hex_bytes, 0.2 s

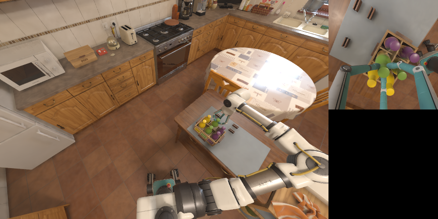R 417 772 395, -2 100 -1, -75 -2 -66, 18, tips 0 -15 198, 13 8 199, -14 9 199. Base. Camera 979, 0 84 54, 100 1 0

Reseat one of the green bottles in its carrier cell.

7FB7FC84C7E57ED800D92800800800800800800800800800800800800
